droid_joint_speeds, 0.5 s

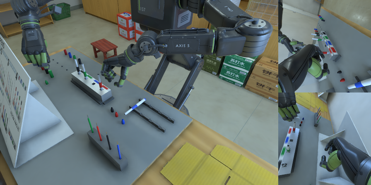R joints 95 24 -94 63 112 -57 -29, 614 -59 984, -1 0 -100, 46 89 0, 9, tips 18 30 106, 18 65 107, 6 43 74, -10 40 66, -22 39 60. L joints 81 60 -91 118 76 -37 -39, 479 141 920, 54 0 -84, -1 100 -1, 10, tips 17 -29 106, 18 -65 108, 6 -43 74, -10 -41 66, -21 -40 59. Torso joints 393. Base. Camera 790 610 1361, -52 -54 -66, -70 72 -3

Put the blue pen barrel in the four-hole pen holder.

[0.00, 0.00, 0.00, 0.01, 0.00, 0.00, 0.00, 0.90, 0.000, 0.000, 0.000, 0.000, 0.000, 0.000, 0.000, 0.000, 0.000, 0.000, 0.000, 0.000, 0.000, 0.000, 0.000, -0.08, -0.26, 0.18, -1.16, 1.30, -1.13, -0.81, 0.90, 0.000, 0.000, 0.000, 0.000, 0.000, 0.000, 0.000, 0.000, 0.000, 0.000, 0.000, 0.000, 0.000, 0.000, 0.000, 0.000, 0.000, 0.000, 0.000]
